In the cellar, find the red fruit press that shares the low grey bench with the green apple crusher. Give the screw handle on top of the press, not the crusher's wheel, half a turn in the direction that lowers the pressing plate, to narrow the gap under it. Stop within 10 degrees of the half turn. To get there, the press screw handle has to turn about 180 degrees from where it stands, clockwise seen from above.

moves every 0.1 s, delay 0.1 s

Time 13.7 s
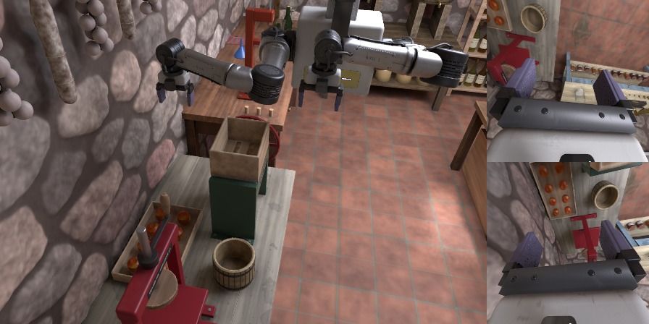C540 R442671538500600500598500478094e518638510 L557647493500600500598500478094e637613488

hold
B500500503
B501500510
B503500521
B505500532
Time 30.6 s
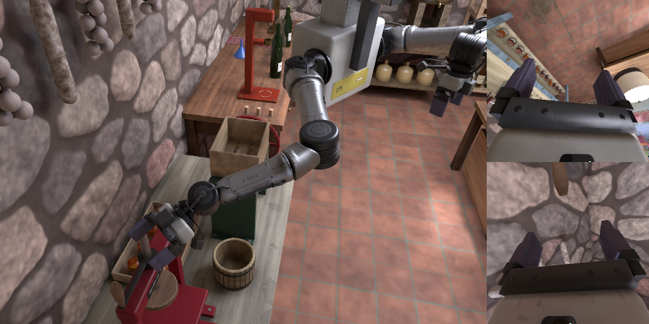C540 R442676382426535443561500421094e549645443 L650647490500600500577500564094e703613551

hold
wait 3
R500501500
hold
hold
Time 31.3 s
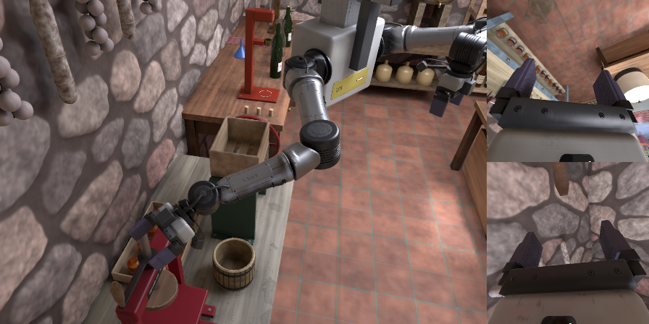C540 R442677382426535443561500421094e550645443 L650647489500600500577500564094e703613551

hold
hold
hold
hold
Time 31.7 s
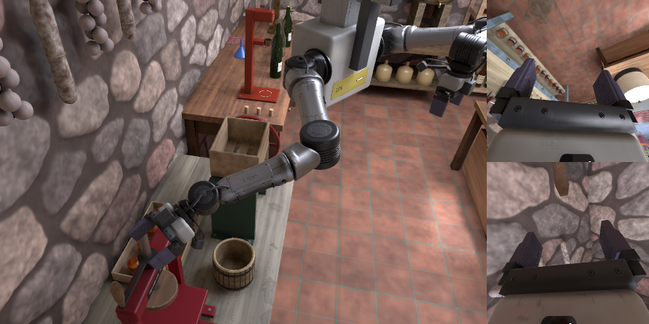C540 R442677382426535443561500421094e550646443 L650647489500600500577500564094e703613551

hold
hold
hold
hold
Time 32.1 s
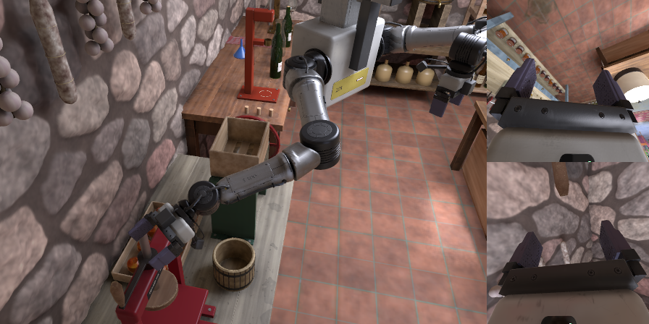C540 R442677382426535443561500421094e550646443 L650647489500600500577500564094e703613551

done
